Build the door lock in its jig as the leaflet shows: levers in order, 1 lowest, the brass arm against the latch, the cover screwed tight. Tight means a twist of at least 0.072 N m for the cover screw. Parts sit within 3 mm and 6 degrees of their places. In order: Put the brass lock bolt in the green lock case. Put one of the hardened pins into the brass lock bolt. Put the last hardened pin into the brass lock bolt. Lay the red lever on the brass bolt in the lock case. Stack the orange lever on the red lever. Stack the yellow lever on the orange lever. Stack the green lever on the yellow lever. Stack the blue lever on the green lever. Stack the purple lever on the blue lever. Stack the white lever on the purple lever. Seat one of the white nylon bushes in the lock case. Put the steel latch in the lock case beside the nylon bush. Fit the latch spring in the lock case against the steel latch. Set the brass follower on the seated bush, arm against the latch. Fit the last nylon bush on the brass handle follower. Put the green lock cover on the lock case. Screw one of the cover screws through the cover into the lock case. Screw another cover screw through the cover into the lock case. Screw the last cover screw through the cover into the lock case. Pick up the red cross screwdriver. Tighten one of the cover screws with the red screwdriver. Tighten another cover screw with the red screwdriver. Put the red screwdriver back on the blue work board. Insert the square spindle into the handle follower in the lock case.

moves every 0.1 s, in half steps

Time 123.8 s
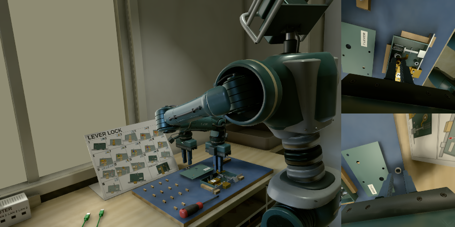C511 R514624556501600499435501576026e586560540 L547621521500600500567500426012e496547470

hold
hold
L498504500500498500500
L496508499
L499510498
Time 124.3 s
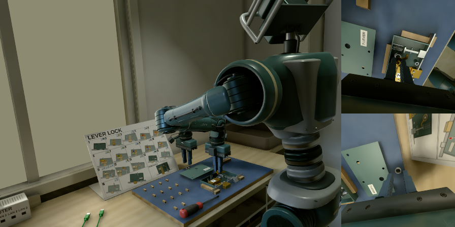C511 R514624556501600499435501576026e586560540 L547622521500600501568500426012e496548469

L500510498
L500510500
L500510500
L500510500
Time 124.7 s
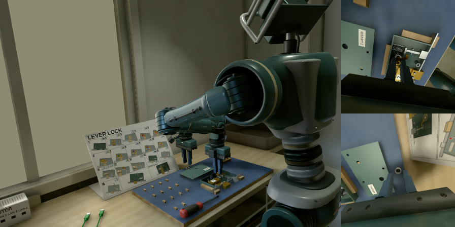C511 R514624556501600499435501576026e586560540 L547624521500600500568500426012e496549469

L500510500
L500510500
L500510500
L500510500
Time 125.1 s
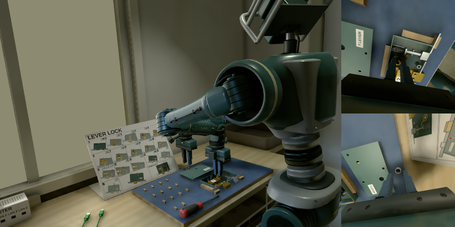C511 R514624556501600499435501576026e586560540 L547627521500600501568500426012e496550469

L500508500
hold
L500502500
hold
hold
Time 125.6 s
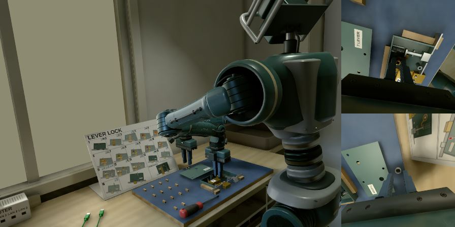C511 R514624556501600499435501576026e586560540 L547628521500600501568500426012e497551469

R498516500
R498532500500500502500
R500534498
R500524500
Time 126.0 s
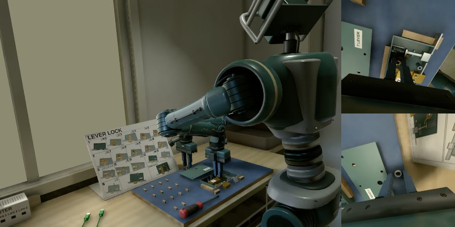C511 R514629556500600499435501576026e585561538 L547628521500600501568500426012e497551469

R500512500
hold
hold
R500500500502500500483 L500500500500500500510
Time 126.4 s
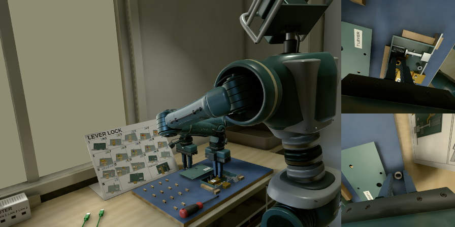C511 R514631556500600499435501576026e585561537 L547628521500600501568500426012e497551469

L500500500500500500505
hold
R500500502
hold
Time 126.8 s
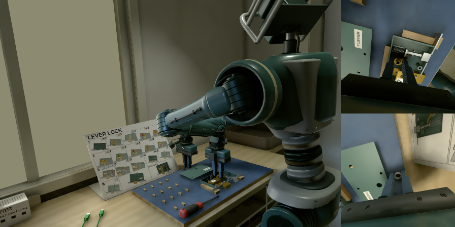C511 R514631556500600500435500576017e585561537 L547628521500600501568500426022e497551469

R500500500500500500493
hold
R500500500
hold
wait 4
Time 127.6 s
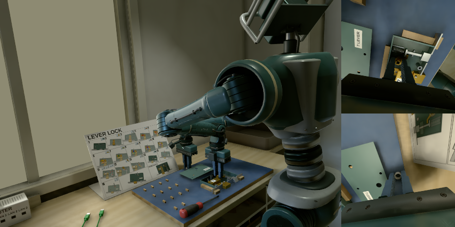C511 R514631556500600500435500576017e585561537 L547628521500600501568500426017e497551469

L500476500
L499454496
L489452479506500491500
R500496500 L474464454515500483533
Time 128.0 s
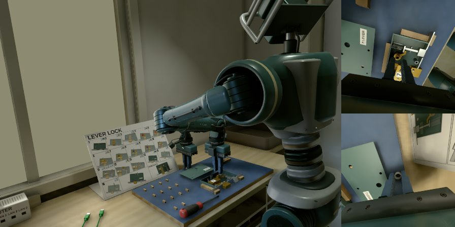C511 R514631556500600500435500576017e585561537 L546620519502600502568500426017e493547467

R500476500 L458482428523500475500
R502456499500498500500 L450494411527500468500
R511454488498482500500 L447500400530502462500
R523466475498464500500 L447500400532502463500
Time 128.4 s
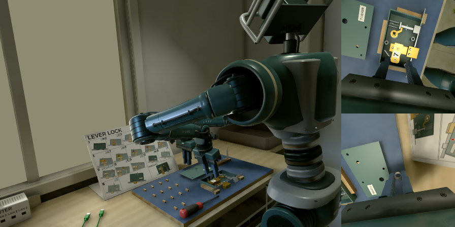C511 R514625556500600500434500575017e588561541 L538618504521596518567500426041e477546434

R536482462500444498500 L446500402530500464500
R547496454500430498500 L449500407527500468500
R547502454498430500500 L453502418526500471500
R541502461498438500500 L458502430523500475500
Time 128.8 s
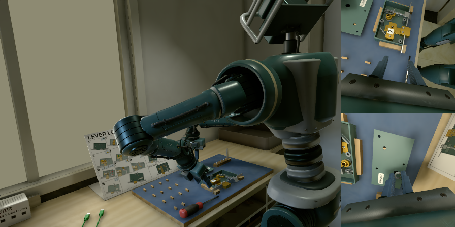C511 R522622548500600501408500540017e598565546 L527618484543582537566499425050e477540398

R538502462498442500500 L461502434522502477500
R538502462499442498500 L461502434522502477500e531486425
R538502462499440498500 L461502433522502477500e533494434
R539502458498438500500 L464500431522502477500e527492451
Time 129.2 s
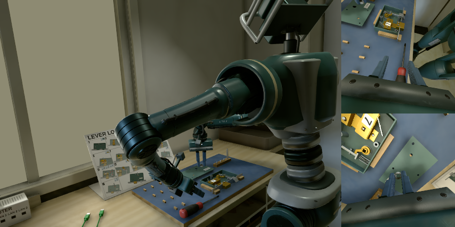C511 R531622539501600500400501491017e605566550 L518619467558564550566499425050e484536381

R545502453500430500500 L468498440520502478500
R552502449500422500500 L472498454517500482500
R555502446498418500500 L484500473511500488500
R552502447498420500500 L496500491
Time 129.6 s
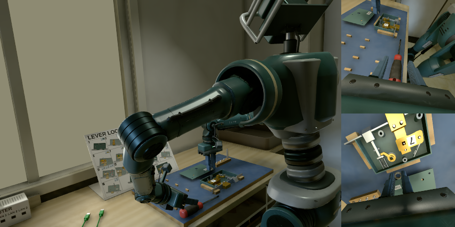C511 R542622528500600500420500440017e612566553 L512618457566549557566500425050e486535377

R539508460498438500500
R525516475500462500500 L502500500
R511514488500482500500
hold
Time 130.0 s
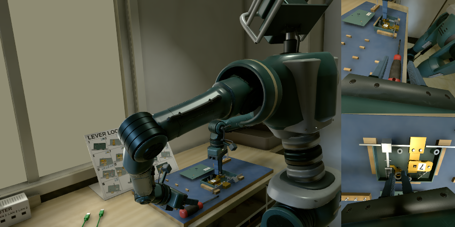C511 R548625522500600500443500418017e615566554 L512618457566549557565500424050e486535377

hold
R500500500
hold
R500502500
R498506500
R498508500499500498500
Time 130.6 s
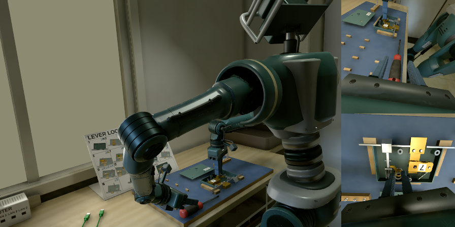C511 R548625522500600500443500418017e615566554 L512618457566549557565500424050e486535377

R498510500
R500510500500500500500
R500510500
R500508500
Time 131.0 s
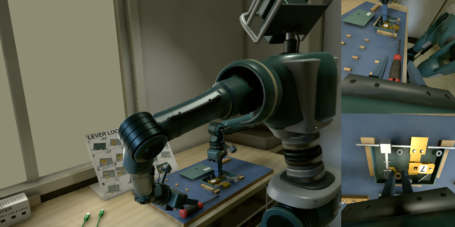C511 R548627522501600499443500418017e615567554 L512618457566549557565500424050e486535377

hold
hold
R500502500500500500510
R500502500500500500505
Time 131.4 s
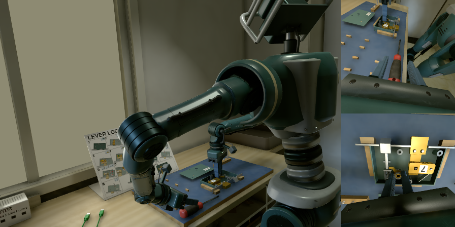C511 R548628522501600500443500418021e614567554 L512618457566549557565500424050e486535377

hold
hold
hold
hold
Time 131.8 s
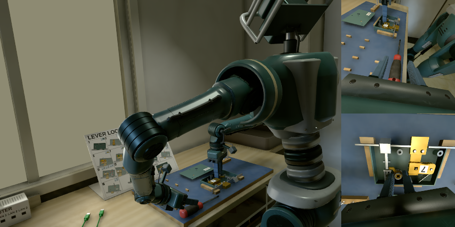C511 R548628522501600500443500418022e615567553 L512618457566549557565500424050e486535377

R498490501
R495472503500498500500
R483466508500484500540
R468478519500456500540
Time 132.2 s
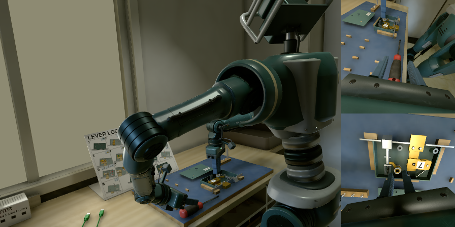C511 R545623523501600500451500413027e613565555 L512618457566549557565500424050e486535377

R456490528500434500540
R449498532500422500540e459476498
R444502533500418500540
R442502535500416500540
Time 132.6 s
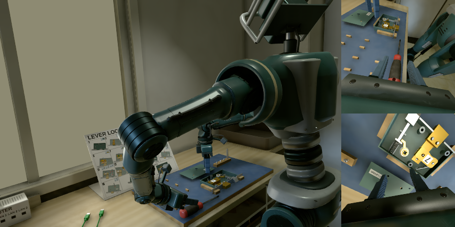C511 R534622530501600500506500400063e605560554 L512618457566549557565500424050e486535377

R441500537500418500540
R444502533500420500538
R451502529500430502500
R464500522500448502500
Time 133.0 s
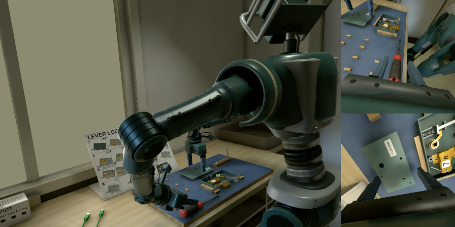C511 R523622537501600500556499417099e595554552 L512618457566549557565500424050e486535377

R476500515500466502500
R490500506500484500500
R498500501
hold
hold
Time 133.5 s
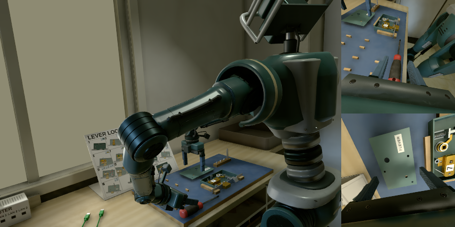C511 R521622538501600499564499424105e592553550 L512618457566549557565500424050e486535377

R500516500502500500500
R500530500
R500532500
R499524498
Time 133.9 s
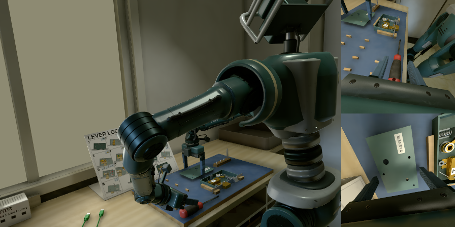C511 R521627538501600500564500424105e592555549 L512618457566549557565500424050e486535377

R498514500
hold
hold
R502500500500500500482
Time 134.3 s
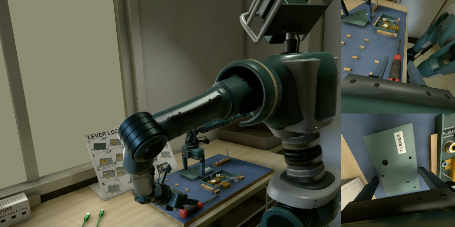C511 R520629538501600500565500424105e592556548 L512618457566549557565500424050e486535377

hold
hold
hold
hold
hold
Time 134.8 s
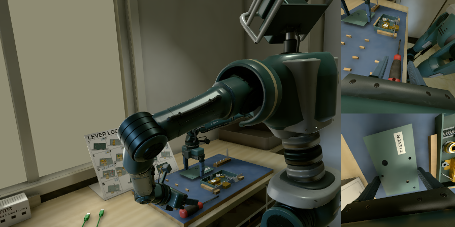C511 R521629538501600500565500424096e592556548 L512618457566549557565500424050e486535377

R503476497
R508456492
R524458469
R549476444
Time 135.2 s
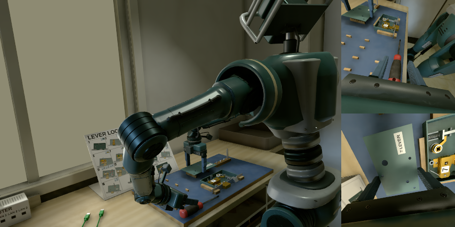C511 R524622533500600501565500424096e594554552 L512618457566549557565500424050e486535377

R564492425
R568500424
R554508439
R537512458
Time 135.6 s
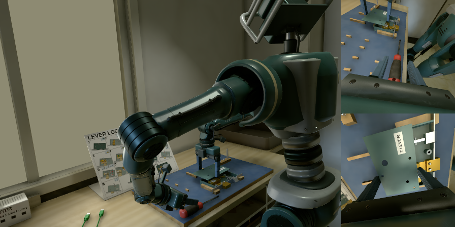C511 R537623520501600501565500424096e601556555 L512618457566549557565500424050e486535377

R518510478
R506504493
hold
hold
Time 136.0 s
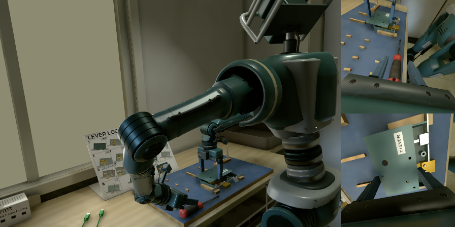C511 R538624518501600501565500424096e602558554 L512618457566549557565500424050e486535377

R508500492
R517502482
R521502474
R520502476e509514496
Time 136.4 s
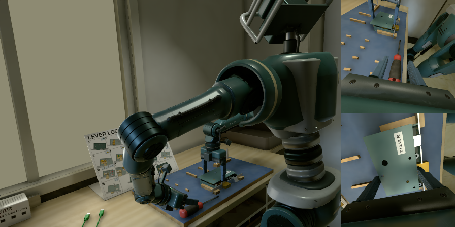C511 R542625514501600501565500424096e603558554 L512618457566549557565500424050e486535377

R517504482
R512504486
R506506491
R503506495
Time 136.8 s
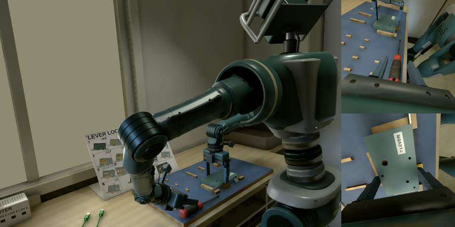C511 R544626512501600501565500424096e604561553 L512618457566549557565500424050e486535377

hold
R500500500
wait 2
R500502500500500500510
R500502500500500500504
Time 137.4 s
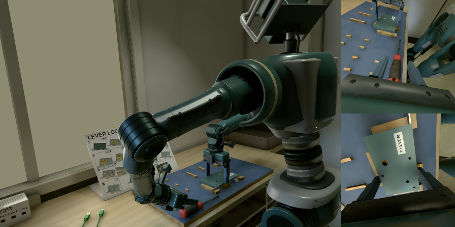C511 R544626512501600501565500424100e604561553 L512618457566549557565500424050e486535377

hold
hold
R501490504500498500500
R501472511500494500500
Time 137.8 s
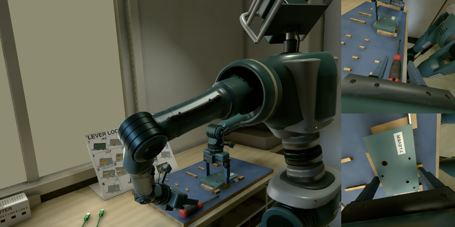C511 R544626512501600501565500424100e604561554 L512618457566549557565500424050e486535377

R506466534500484500460
R510480566500470500460
R514494590500458500460
R516500599500454500460
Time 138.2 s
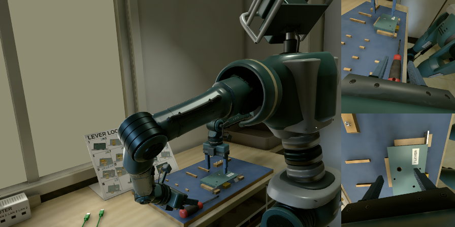C511 R545621521500600501576500435077e610554560 L512618457566549557565500424050e486535377

R517500597498454500460
R517498597500454500460
R517498597500454500463
R516498599500454498500
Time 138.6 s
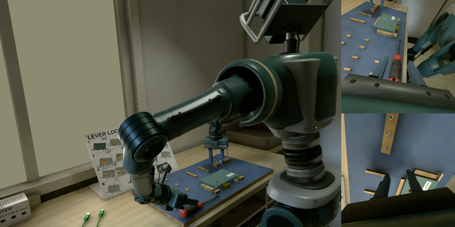C511 R549621542500600500593500464041e619548566 L512618457566549557565500424050e486535377

R513498586500460498500
R510500566500468500500
R506500541500480500500
R503500519
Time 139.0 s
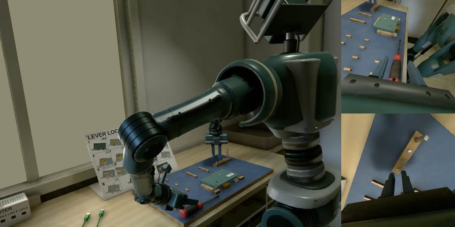C511 R552620559500600500600500491018e623545568 L512618457566549557565500424050e486535377

hold
hold
hold
R499516498
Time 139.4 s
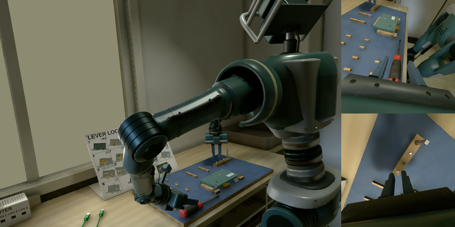C511 R552621560500600500600500491018e623545568 L512618457566549557565500424050e486535377

R499530498
R499532498
R500524500
R500514500
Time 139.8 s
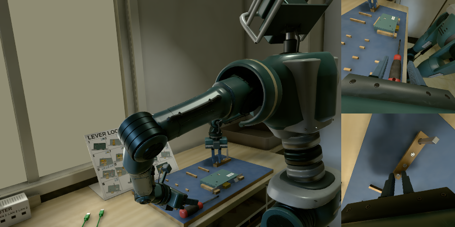C511 R552627559501600500600499491018e622548566 L512618457566549557565500424050e486535377

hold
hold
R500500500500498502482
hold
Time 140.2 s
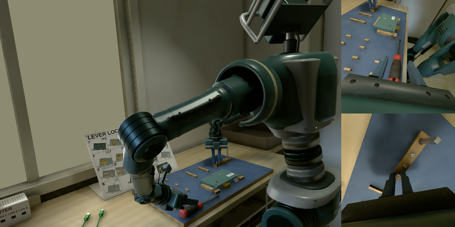C511 R552627559500600500600500492011e622548566 L512618457566549557565500424050e486535377

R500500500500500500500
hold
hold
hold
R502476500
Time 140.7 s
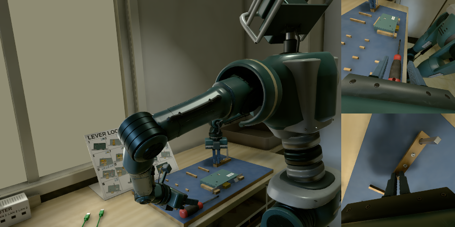C511 R552627559500600500600500492008e622548566 L512618457566549557565500424050e486535377

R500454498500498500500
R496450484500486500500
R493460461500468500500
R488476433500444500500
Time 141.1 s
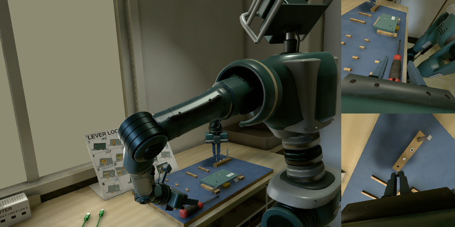C511 R551618556499600500600501503009e622544568 L512618457566549557565500424050e486535377

R484494409500424498500
R482502399500414498500
R481502394500412500500
R483500397498414500500
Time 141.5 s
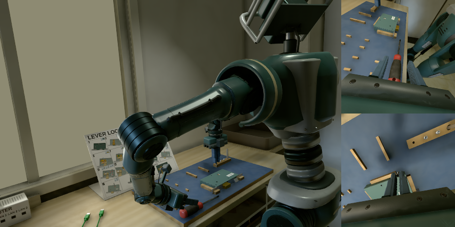C511 R548617538500600501585499552008e613544565 L512618457566549557565500424050e486535377

R483500397498414500500
R483500397500414500500
R483502397500414500500
R484500401500416500500
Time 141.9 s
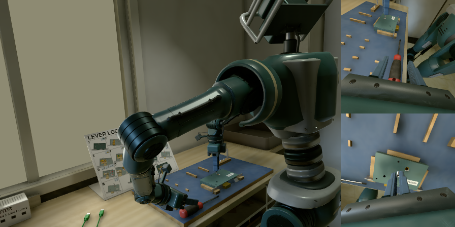C511 R544617513500600501530499595008e599544559 L512618457566549557565500424050e486535377

R484502407498420500500
R489506429498440500500
R493510453500462500500
R497508479500482500500
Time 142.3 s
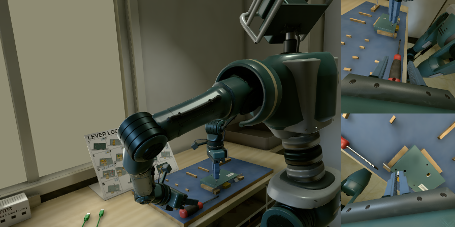C511 R541619498501600500485500599008e589545552 L512618457566549557565500424050e486535377

R498504493
hold
R500500500500500502500
hold
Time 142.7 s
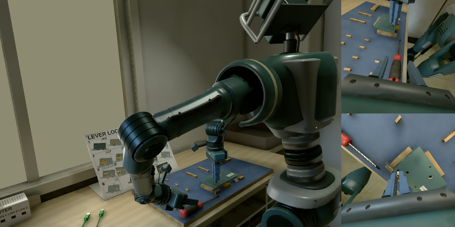C511 R541619497500600500482500598008e588545551 L512618457566549557565500424050e486535377

R500500500500500500500
hold
R500504502
R500508502
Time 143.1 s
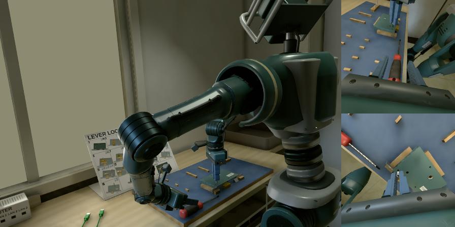C511 R541619497500600500482500598008e588545551 L512618457566549557565500424050e486535377

R500510502
R500510500
R500510500
R500510500
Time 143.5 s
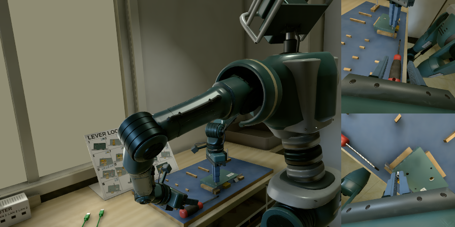C511 R541621497500600500482500598008e588546551 L512618457566549557565500424050e486535377

R500510498
R500512498
R500512500
R500510500
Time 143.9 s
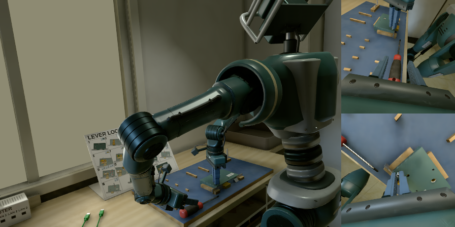C511 R541624497500600500482500598008e588547550 L512618457566549557565500424050e486535377

R500510500
R500510500
R500500500
hold
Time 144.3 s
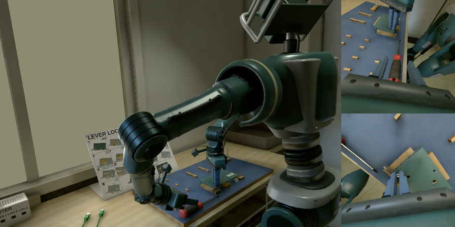C511 R541625497500600500482500598008e588548550 L512618457566549557565500424050e486535377

hold
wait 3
R500500500500508500500
R500500500500548500500
R500500500500590500500
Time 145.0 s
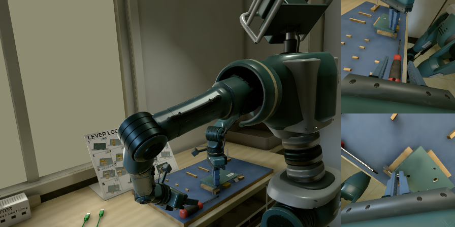C511 R541625497500600500496500600008e589549550 L512618457566549557565500424050e486535377

R500500500500612500500
R500500500500616500500
R500500500500618500500
R500500500498618500500
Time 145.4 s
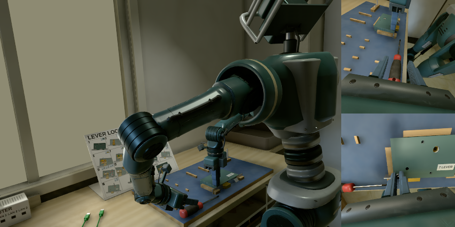C511 R541625497500600501571499570008e592555549 L512618457566549557565500424050e486535377

R500500500498618500500
R500500500500618500500e519538488
R500500500500620500500
R500500500500618500500
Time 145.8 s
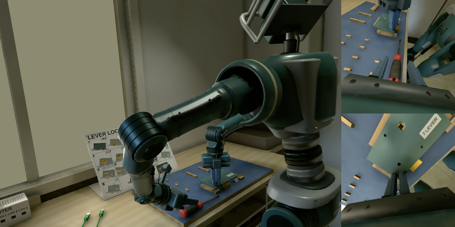C511 R541625497501600500600499491008e596563547 L512618457566549557565500424050e486535377

R500500500500618500500
R500500500500618500500
R500500500500620500500e523542475
R500500500500618500500
